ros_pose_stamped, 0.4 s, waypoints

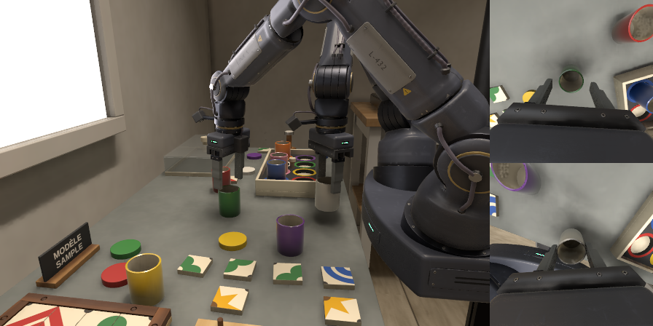R 268 2 96, 0 1 -100, 47 -88 0, 54. L 504 -14 93, 7 -3 -100, -41 -91 0, 74. Base. Camera 320 740 366, 18 -94 -29, -98 -18 -3
right_pose: {position: {x: 0.2682, y: 0.0022, z: 0.0959}, orientation: {x: -0.970, y: -0.243, z: -0.002, w: 0.002}}
right_gripper: {position: 0.0536}
left_pose: {position: {x: 0.5036, y: -0.0139, z: 0.0933}, orientation: {x: 0.978, y: -0.207, z: 0.036, w: 0.010}}
left_gripper: {position: 0.0740}
base: {forward: 0.0000, left: 0.0000, turn_left: 0.000}

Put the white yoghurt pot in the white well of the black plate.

right_pose: {position: {x: 0.3168, y: -0.1261, z: 0.1553}, orientation: {x: -0.984, y: -0.176, z: -0.002, w: 0.033}}
right_gripper: {position: 0.0502}
left_pose: {position: {x: 0.5034, y: -0.0148, z: 0.0934}, orientation: {x: 0.978, y: -0.207, z: 0.036, w: 0.009}}
base: {forward: -0.0002, left: -0.0001, turn_left: 0.000}
